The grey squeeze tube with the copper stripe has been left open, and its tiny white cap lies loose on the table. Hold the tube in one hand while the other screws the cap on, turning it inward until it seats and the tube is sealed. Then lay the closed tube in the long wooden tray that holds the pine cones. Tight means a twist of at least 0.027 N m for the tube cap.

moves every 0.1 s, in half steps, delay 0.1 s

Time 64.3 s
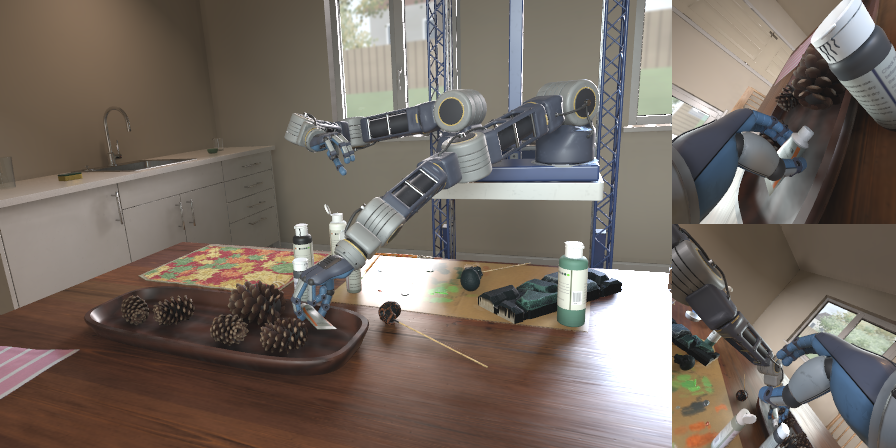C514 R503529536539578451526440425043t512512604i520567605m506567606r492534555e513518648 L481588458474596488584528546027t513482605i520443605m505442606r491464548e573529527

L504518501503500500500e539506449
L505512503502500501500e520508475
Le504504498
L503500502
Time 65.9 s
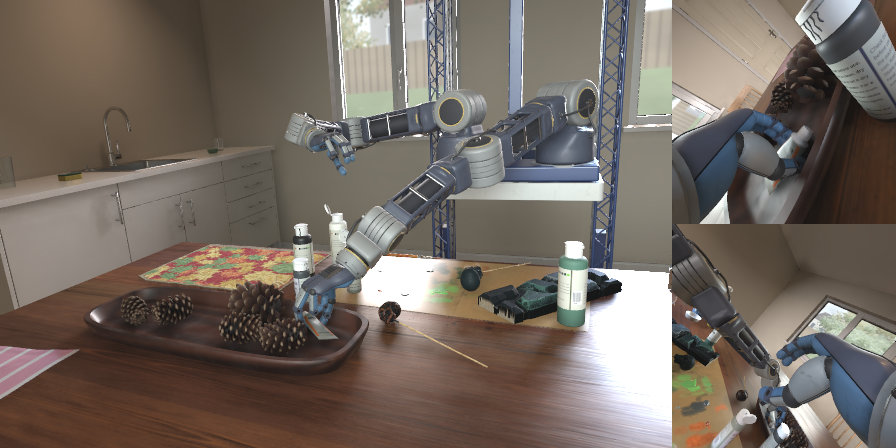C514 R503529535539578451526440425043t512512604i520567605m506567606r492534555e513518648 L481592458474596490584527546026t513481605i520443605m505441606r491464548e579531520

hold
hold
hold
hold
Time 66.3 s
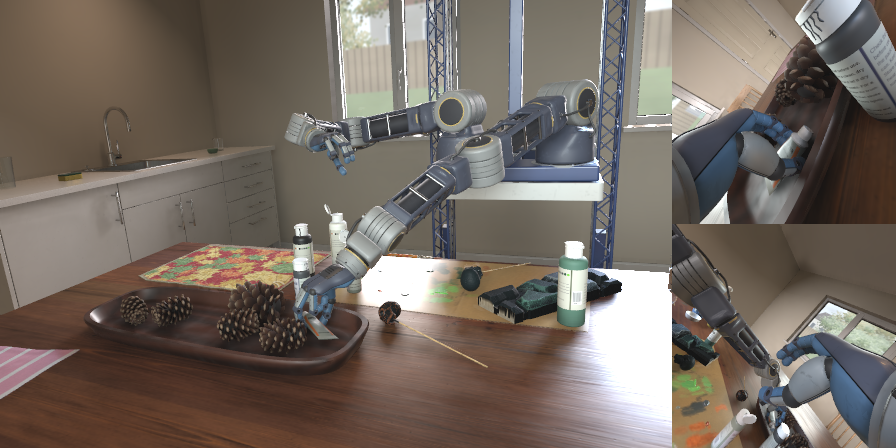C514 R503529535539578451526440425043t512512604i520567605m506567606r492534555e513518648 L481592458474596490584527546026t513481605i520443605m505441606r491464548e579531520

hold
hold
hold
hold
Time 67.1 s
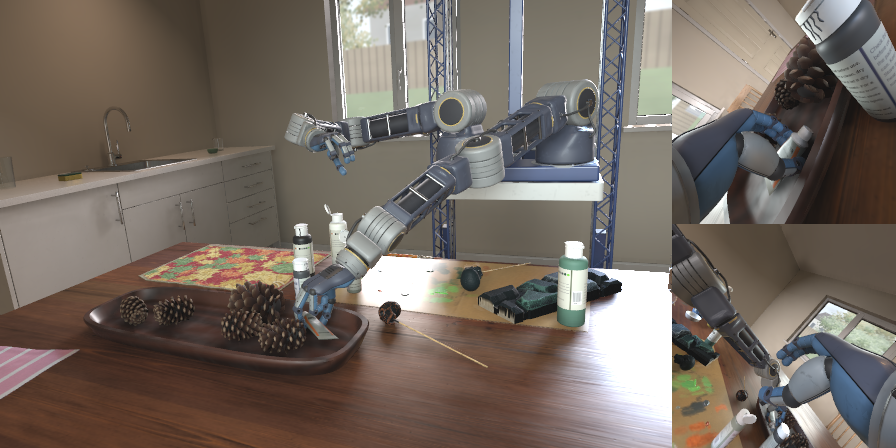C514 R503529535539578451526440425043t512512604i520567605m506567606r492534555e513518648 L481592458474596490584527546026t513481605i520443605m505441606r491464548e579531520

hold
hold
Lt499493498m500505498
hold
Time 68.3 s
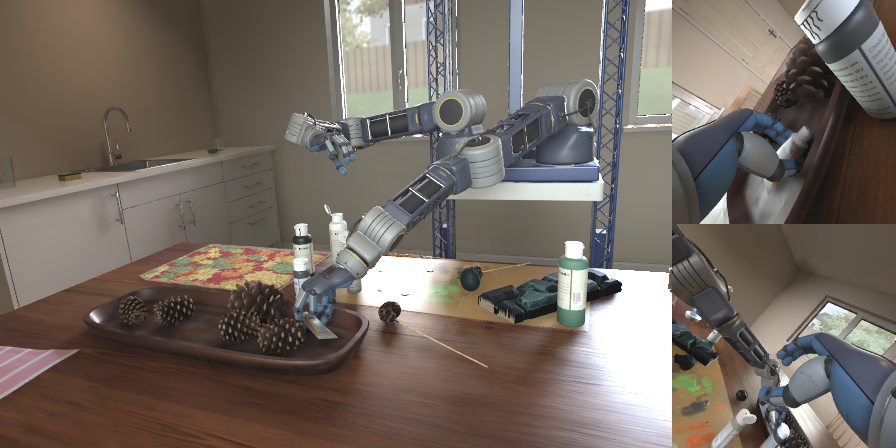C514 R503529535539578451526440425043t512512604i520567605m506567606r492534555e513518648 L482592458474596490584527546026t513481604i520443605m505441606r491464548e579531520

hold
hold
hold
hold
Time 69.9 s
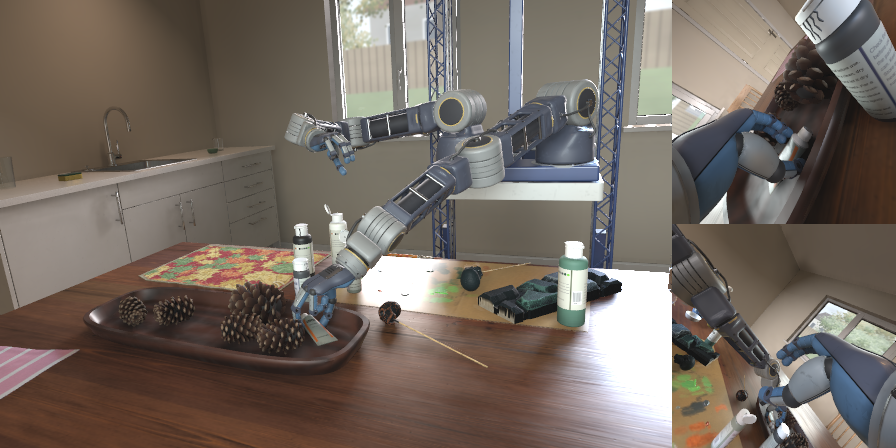C514 R503529535539578451526440425043t512512604i520567605m506567606r492534555e513518648 L482592458474596490584527546034t513483604i520437605m505436606r491464548e579531520

Lt500509501
Lt500509501m500501500r500500503
L503500502t499509500
hold
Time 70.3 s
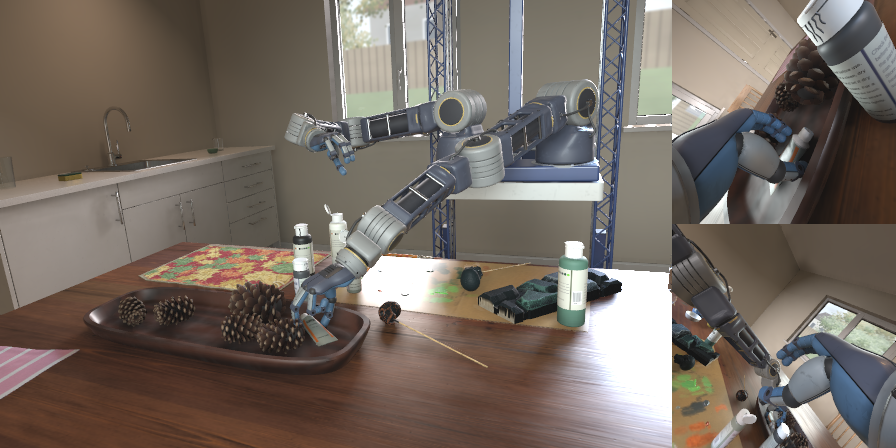C514 R503529535539578451526440425043t512512604i520567605m506567606r492534555e513518648 L481592458474596490584527546041t513487604i520434605m505434606r491466554e578531520

L503500502t499508500
L504496501
L504490501
L503478502t499504500e471478534
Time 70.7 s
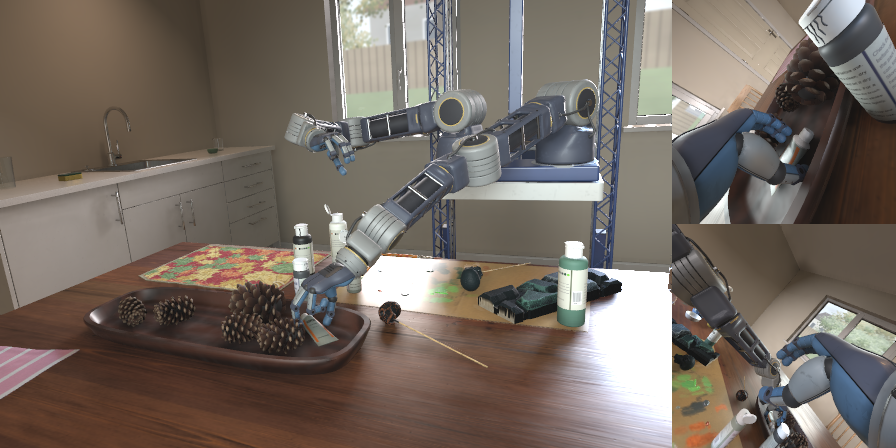C514 R503529535539578451526440425043t512512604i520567605m506567606r492534555e513518648 L482591458474596490584527546046t513493605i520434605m505434605r491466555e577530521

L500464503t500496500e472466532
L502444504t500493500e468456538
L507426505t500493500
L511414513
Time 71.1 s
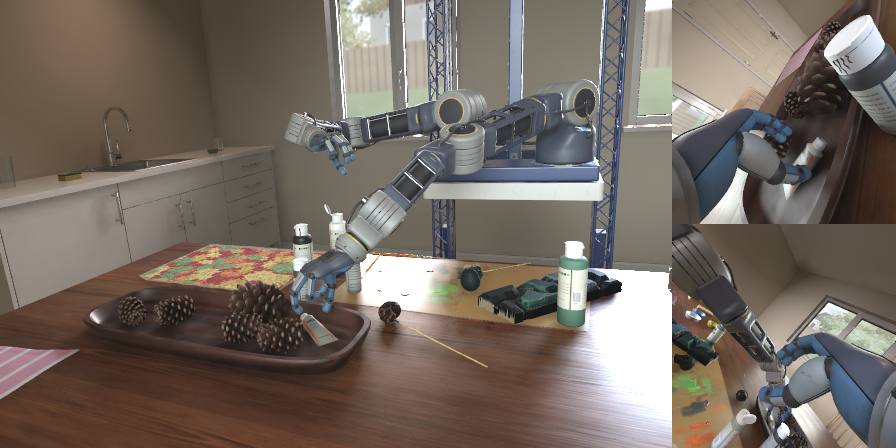C514 R503529535539578451526440425043t512512604i520567605m506567606r492534555e513518648 L482582458474596490584528546044t513491605i520434605m505434605r491466555e571524529

L519412521
L526418528
L531432529e477452564
L525454523
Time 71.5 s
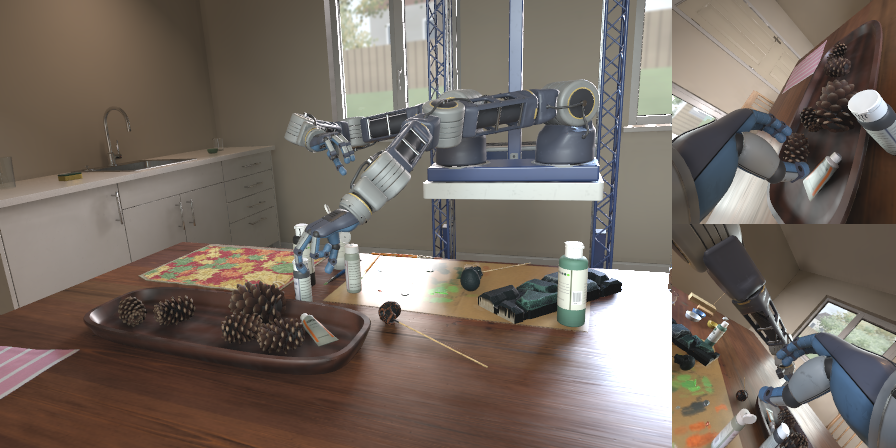C514 R503529536539578451526440425043t512512604i520567605m506567606r492534555e513518648 L485567462474596490584528546041t512488605i520434605m505434605r491466555e563509543

L517472514
L510486507
hold
hold
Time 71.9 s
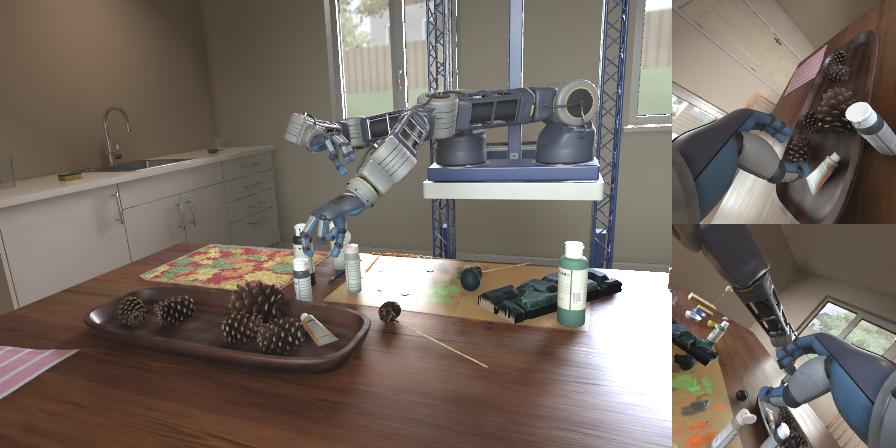C514 R503529536539578451526440425043t512512604i520567605m506567606r492534555e513518648 L489560466474596490584527546041t512488605i520434605m505434605r491466555e561505550

hold
Rt504502500i500503501
Rt525515499i501514499m500510501r500499506 L502498501
Rt542534488i502532493m499530500r499506528
Rt541551474i502541484m499548491r496541545
Rt518558463i501535482m498549480r494579527
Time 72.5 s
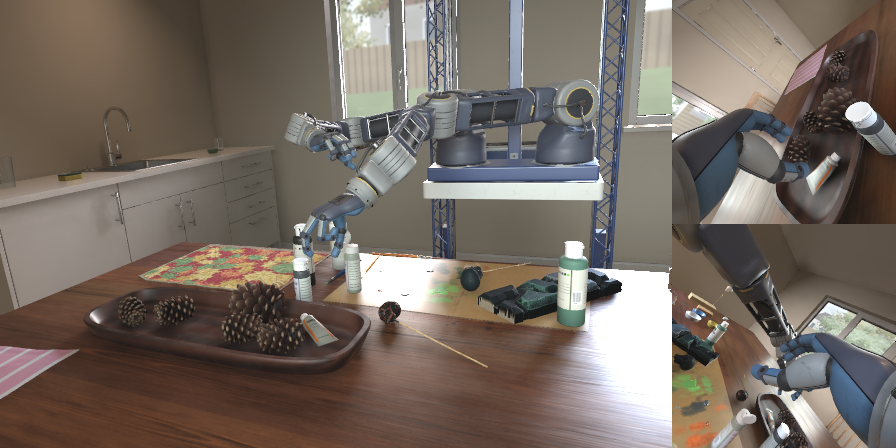C514 R503529536539578451526440425044t545531601i521589602m505586607r491534573e513518648 L488560466474596490584527546041t512488605i520434605m505434605r491466555e561505550

Rt492548466m499532480r495581498
Rt485528481i500509492m499515487
Rt490510494i500502498m500504497
Rt496498504i501495505m500485512r500497503
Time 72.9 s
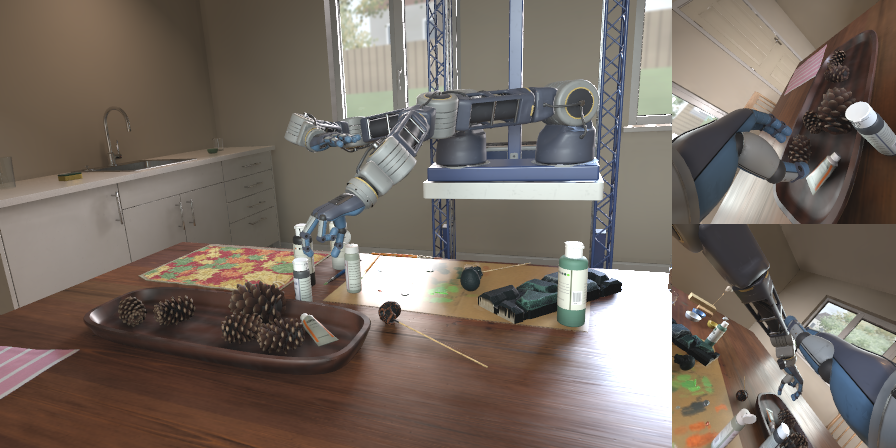C514 R503529536539578451526440425024t550585563i522616586m504627587r486618585e513518648 L488560466474596490584527546041t512488605i520434605m505434605r491466555e561505550

Rt494491511i502485512m500435517r502460518
Rt488485514i502481513m500410486r505421502
Rt481484511i502486509m501428454r506421462
Rt485489506i501491505m500467453r503453448
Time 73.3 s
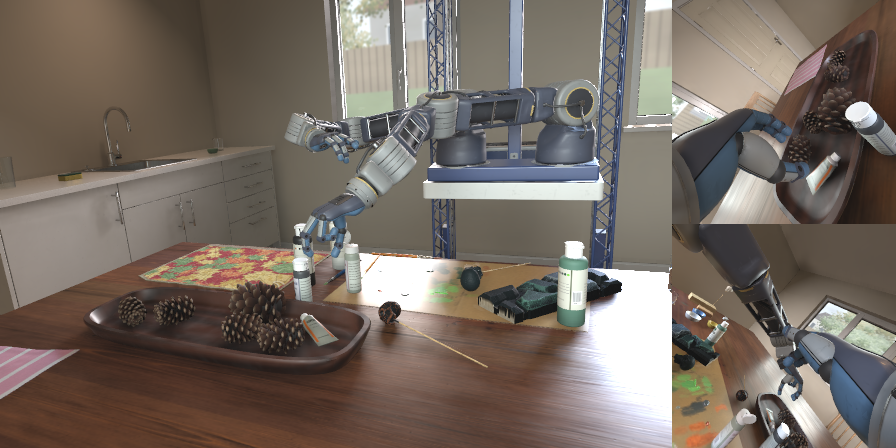C514 R503529536539578451526440425000t540575576i524601598m504549594r490560598e513518648 L488560466474596490584527546041t512488605i520434605m505434605r491466555e561505550

Rt491494501i500493503
hold
Rt500498501m500501496
R501498498501498506500t500498501 L507494497
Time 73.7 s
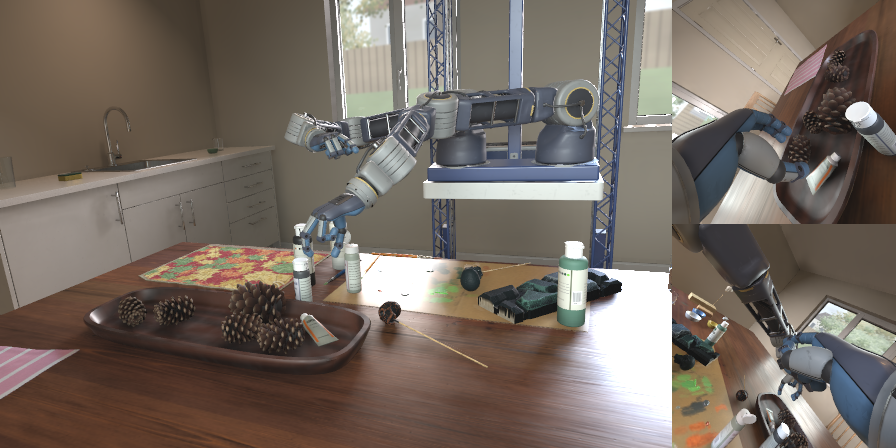C514 R503529536539578451526440425000t528567579i524593602m504533557r491532550e513518648 L488560466474596490584527546041t512488605i520434605m505434605r491466555e561505550

R499500494500494514500 L513486495
R497500490500490524500m500500499 L531474488
R495502487499484533500 L548460480
R491502481499480543500 L567450471e502466497
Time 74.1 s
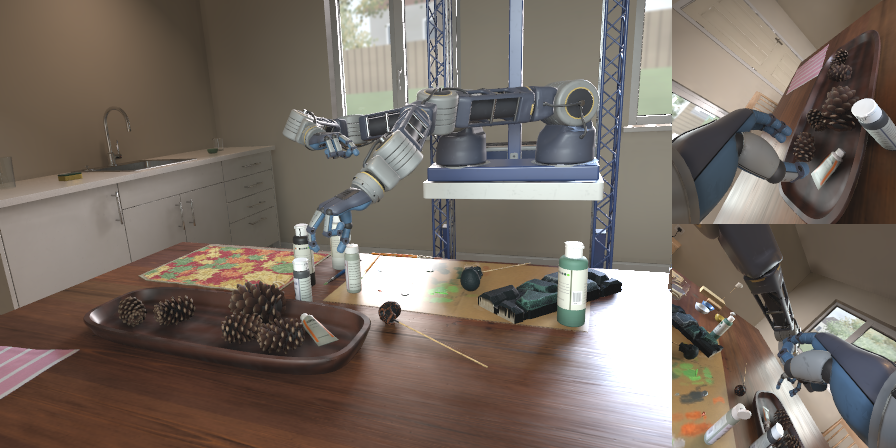C514 R502530534531583453538444427000t528566580i524592602m504534554r491532549e511516646 L493557464474596490584528546041t512488605i520434605m505434605r491466555e561503550

R489502477497476549500 L579442468e503466495
R486502471497470552500 L588440469e505464493
R483504466498466558500 L592444474500498500500
R479504461499460560500 L597450481500496500500
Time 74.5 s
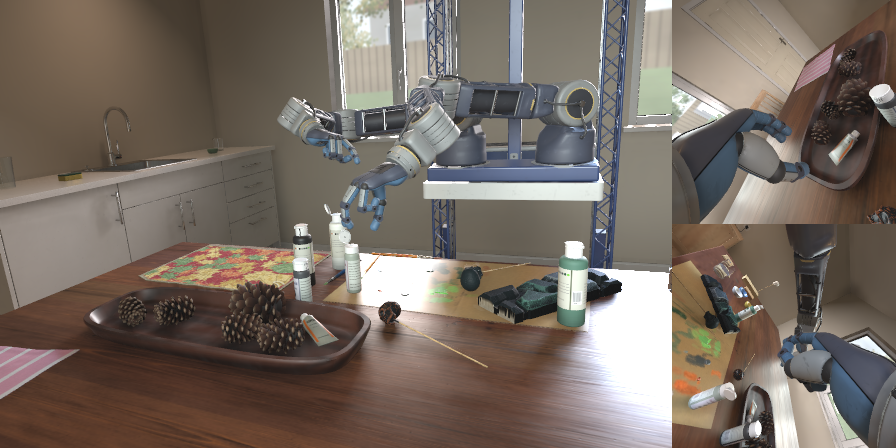C514 R498531528508589455570463439000t528565580i524592602m504534554r491532549e506511638 L510545457474596490584528546041t512488605i520434605m505434605r491466555e561495550

R475504455498456562500 L604458488500494500500e506462502
R475504453498452562500 L608462493500492500500e505470503
R475502453500448562500 L606464496501492498500e506470502
R475502453502444560500 L607464495501494498500e510466493
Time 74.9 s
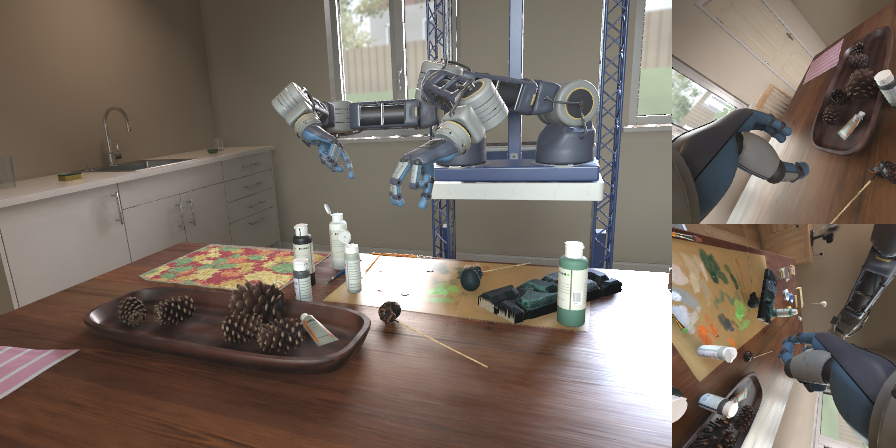C514 R491532518483586452595501468000t528565580i524592602m504534554r491532549e501504624 L532536455474596488582528551041t512488605i520434605m505434605r491466555e563486550

R476502451500442559500 L608466496500494500500e512468486
R477502449501440557500 L608466496500492500500e513470482
R477502449505438555500 L607466497500492500500e515468479
R480506449506436553500 L608464496500494500500e518470471
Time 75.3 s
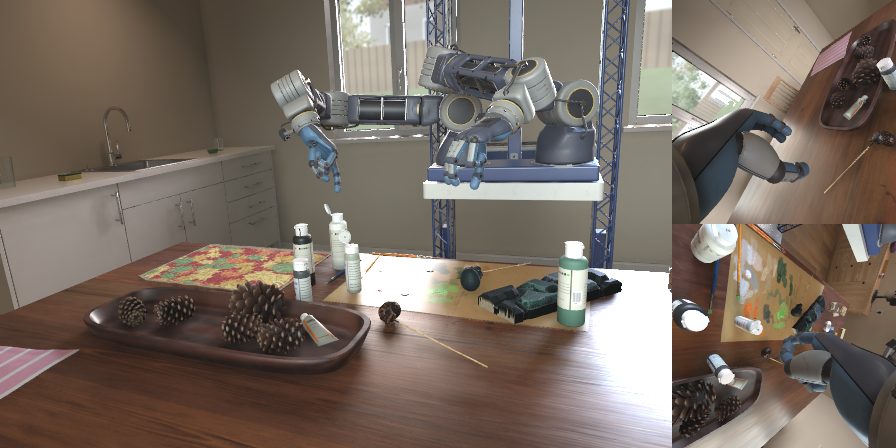C514 R486533508472577443592538506000t528565580i524592602m504534554r491532549e498497607 L552530454475596487579528554041t512488605i520434605m505434605r491466555e565479548

R481508447507436552500 L607464495501494498500e521472466
R482506446510434551500 L601468496501494498500e523474465
R483508444513432548500 L590470498500494500500e521476466
R485512445515432548500 L573476498500494500500e518482471
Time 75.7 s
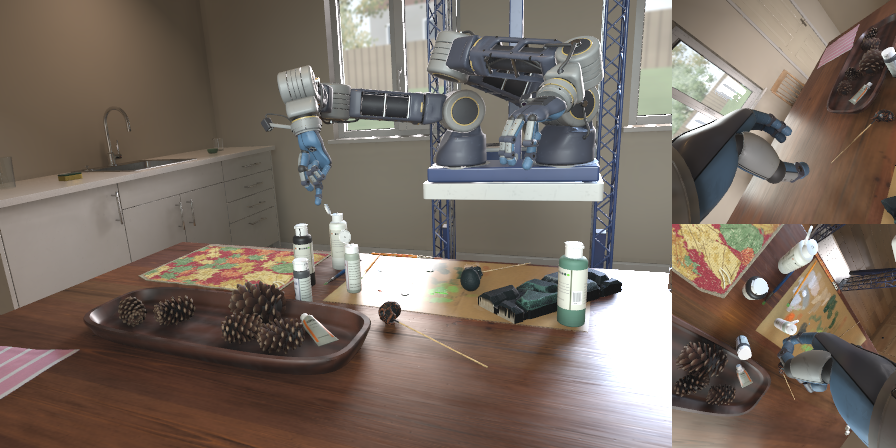C514 R481535494474570433552568552000t528565580i524592602m504534554r491532549e498492591 L577522452476596486576528558041t512488605i520434605m505434605r491466555e569473541

R487516442516432546500 L547484499e514486480
R488520440520430544500 L526492501e508494489
R491524440525432545500 L512496501e502500494
R492528438526434543500
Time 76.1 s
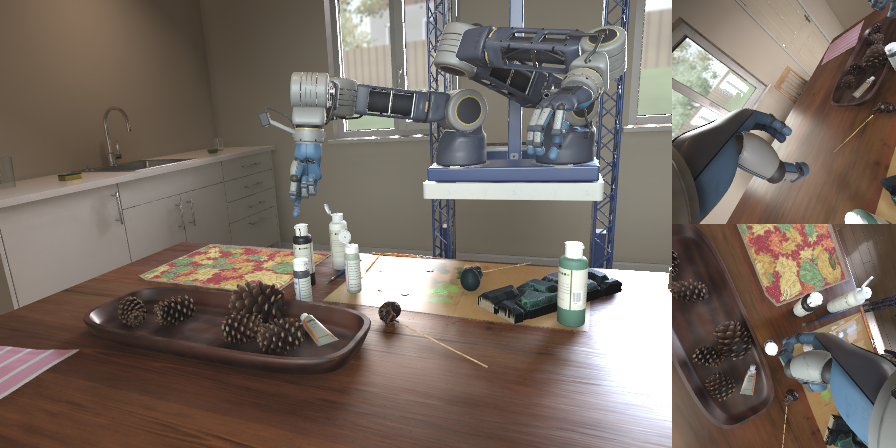C514 R478539481486573433494567574000t528565580i524592602m504534554r491532549e501489575 L586519452476596485575528560041t512488605i520434605m505434605r491466555e572470537

R493530437529434542500
R497534439532436542500
R498536440531440539500
R499536446531446536500
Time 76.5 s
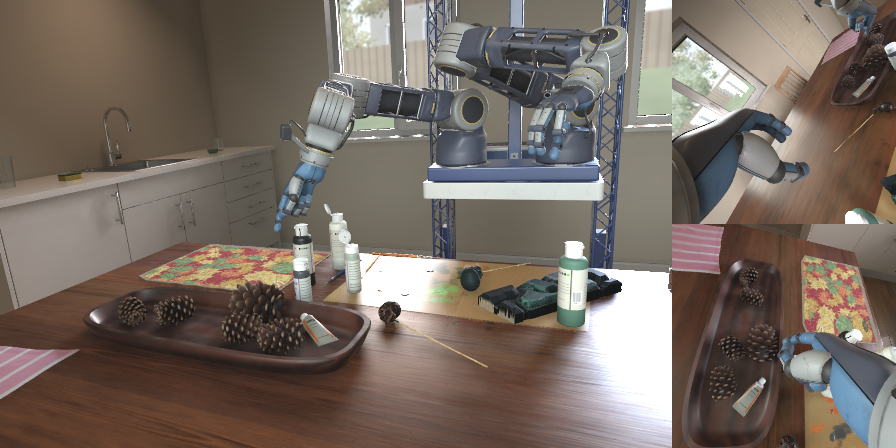C514 R477547468492583445441540570000t528565580i524592602m504534554r491532549e508489558 L586519452476596485575528560041t512488605i520434605m505434605r491466555e572470537

R500534451532452535500
R501532457528458532500e533528443
R503528461526464528500
R502524470523472523500
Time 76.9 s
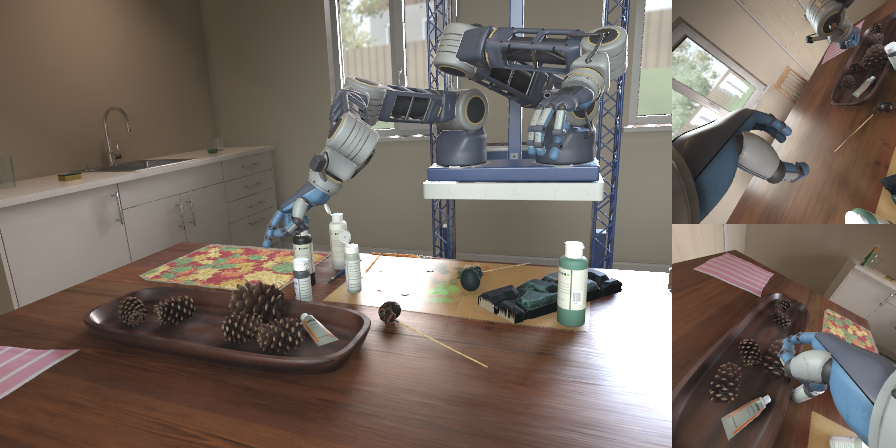C514 R476555458487592462413508549000t528565580i524592602m504534554r491532549e516493545 L586520452476596486575527560041t512488605i520434605m505434605r491466555e572470537

R502516477519478518500
R502510487512486511500
hold
hold
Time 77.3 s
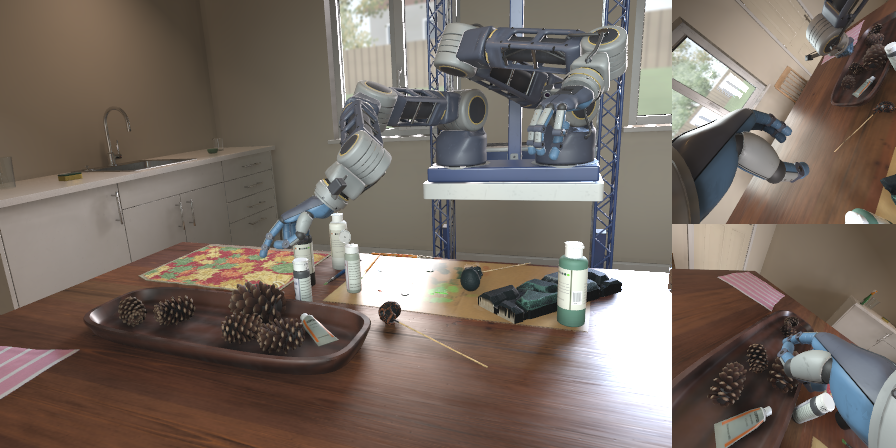C514 R476559453481594471407492536000t528565580i524592602m504534554r491532549e521497538 L586519452476596486575528560041t512488605i520434605m505434605r491466555e572470537

hold
R502502501 L502502501
R502514501e501520498 L502514501e501516498
R502530501e500536500 L502530501e500534500
R500544503e500548500 L500544503e498546499
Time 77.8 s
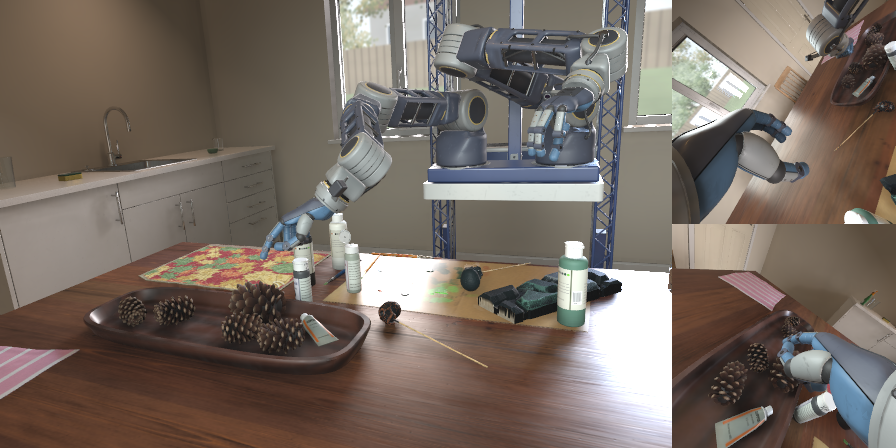C514 R476560453481594471407492536000t528565580i524592602m504534554r491532549e521498538 L586521452476596485575528560041t512488605i520434605m505434605r491466555e572471537

R500550503e501548498 L500550503e500546497
R502546501e501546498 L502548501e500544497
R502538501e501542498 L503540502e501542498
R502538501e501542498 L503538502e500542500
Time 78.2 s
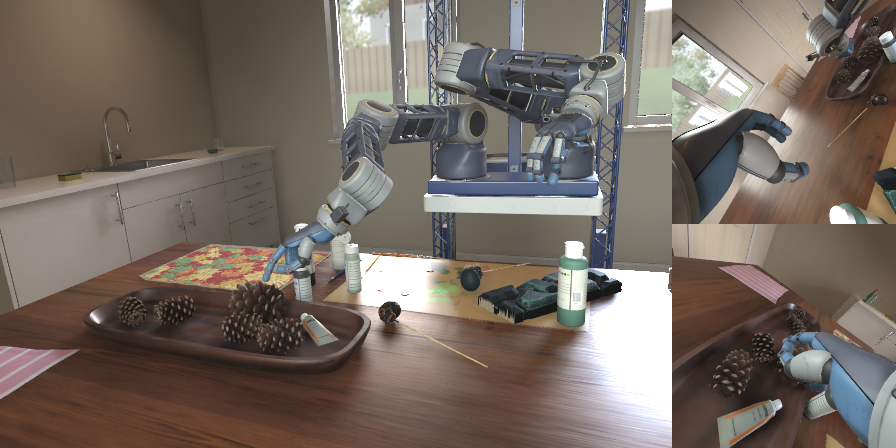C514 R476570453481594471407492536000t528565580i524592602m504534554r491532549e521508537 L586530452476596486575528560041t512488605i520434605m505434605r491466555e572481537

R502536501e501542498 L502536501e500542500
R502522501e500534500 L502524501e502536501
R500506503
hold
